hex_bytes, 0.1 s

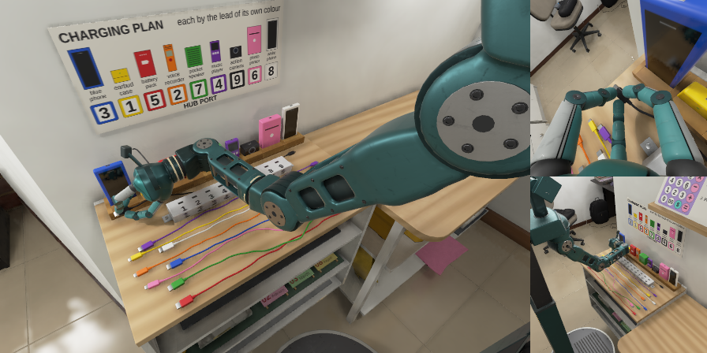R -336 520 458, -75 64 -16, 40 63 67, 12, tips 0 -12 150, 14 8 151, -14 8 151. Base. Camera 592, 1 67 74, 100 -1 0

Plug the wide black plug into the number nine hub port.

84C81D80B8018AE776FFF800800800800800800800800800800800800
